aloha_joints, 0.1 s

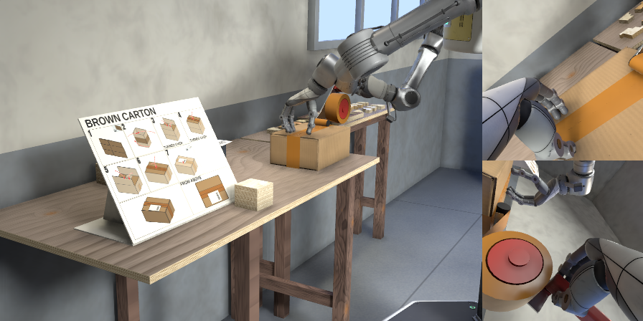R joints -30 71 -37 102 -108 -78 98, 339 -490 229, 83 -56 0, 48 70 53, 16, tips 16 34 134, 25 68 136, 6 65 135, -12 63 128. L joints 63 4 -93 86 22 -62 79, 523 -236 120, 1 -1 -100, -83 56 -1, 46, tips 13 -19 134, 25 -82 135, 7 -82 135, -12 -83 131. Torso joints 844. Base. Camera 735 1703 485, -1 -97 -24, -100 1 0
[1.093, 0.075, -1.615, 1.494, 0.383, -1.088, 1.386, 0.45, 0.013, -0.019, 0.134, 0.025, -0.082, 0.135, 0.007, -0.082, 0.135, -0.012, -0.083, 0.131, -0.524, 1.237, -0.652, 1.783, -1.885, -1.369, 1.712, 0.16, 0.016, 0.034, 0.134, 0.025, 0.068, 0.136, 0.006, 0.065, 0.135, -0.012, 0.063, 0.128, 0.844, 0.000, 0.000, 0.000]

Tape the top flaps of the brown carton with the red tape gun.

[1.080, 0.073, -1.623, 1.485, 0.357, -1.080, 1.398, 0.45, 0.013, -0.018, 0.135, 0.025, -0.082, 0.135, 0.007, -0.082, 0.135, -0.012, -0.083, 0.131, -0.526, 1.243, -0.651, 1.789, -1.883, -1.360, 1.695, 0.01, 0.014, 0.061, 0.124, 0.024, 0.054, 0.131, 0.006, 0.053, 0.130, -0.012, 0.061, 0.128, 0.844, 0.000, 0.000, 0.000]
